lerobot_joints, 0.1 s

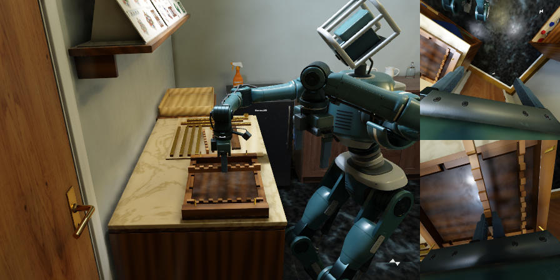R joints 86 20 -82 78 85 -96 78, 523 -73 110, 0 0 -100, 34 94 0, 11. L joints 122 57 -94 102 -68 108 -132, 411 282 300, -1 0 -100, 0 100 0, 110. Torso joints 376. Base. Camera 916 991 708, -28 -88 -39, -94 32 -4
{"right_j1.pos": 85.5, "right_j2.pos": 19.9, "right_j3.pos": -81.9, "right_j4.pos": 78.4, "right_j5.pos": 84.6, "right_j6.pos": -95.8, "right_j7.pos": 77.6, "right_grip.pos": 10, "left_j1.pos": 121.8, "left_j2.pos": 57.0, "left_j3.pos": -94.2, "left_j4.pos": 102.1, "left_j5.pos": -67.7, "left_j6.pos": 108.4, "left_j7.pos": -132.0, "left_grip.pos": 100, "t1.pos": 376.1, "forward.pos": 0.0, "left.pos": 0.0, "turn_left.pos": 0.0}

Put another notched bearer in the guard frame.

{"right_j1.pos": 85.2, "right_j2.pos": 19.9, "right_j3.pos": -83.6, "right_j4.pos": 78.2, "right_j5.pos": 84.4, "right_j6.pos": -93.7, "right_j7.pos": 78.3, "right_grip.pos": 0, "left_j1.pos": 121.8, "left_j2.pos": 57.0, "left_j3.pos": -94.2, "left_j4.pos": 102.0, "left_j5.pos": -67.6, "left_j6.pos": 108.5, "left_j7.pos": -132.1, "left_grip.pos": 100, "t1.pos": 375.3, "forward.pos": -0.1, "left.pos": -0.1, "turn_left.pos": 0.0}
